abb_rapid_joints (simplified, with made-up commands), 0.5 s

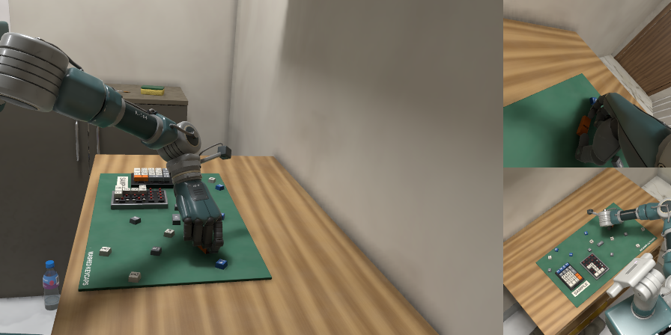R joints 97 37 -122 87 61 -77 119, 620 -248 10, 0 1 -100, 50 -86 0, 19, tips 17 22 106, 17 69 108, 6 43 73, -10 40 65, -22 39 59. Torso joints 649. Base. Camera 634 -1065 463, 8 95 -32, 99 -5 9
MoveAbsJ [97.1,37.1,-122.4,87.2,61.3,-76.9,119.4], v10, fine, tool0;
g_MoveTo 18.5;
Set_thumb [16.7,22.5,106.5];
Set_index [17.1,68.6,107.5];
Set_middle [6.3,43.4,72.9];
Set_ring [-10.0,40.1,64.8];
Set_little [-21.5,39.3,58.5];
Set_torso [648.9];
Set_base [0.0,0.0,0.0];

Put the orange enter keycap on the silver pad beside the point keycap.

MoveAbsJ [102.1,42.4,-124.3,97.4,56.3,-70.9,109.9], v100, fine, tool0;
g_MoveTo 3.5;
Set_thumb [16.8,25.7,105.7];
Set_index [18.1,64.8,106.3];
Set_middle [6.3,43.4,67.0];
Set_ring [-9.9,40.0,59.1];
Set_little [-21.0,39.3,54.3];
Set_torso [647.8];
Set_base [0.0,0.1,0.0];
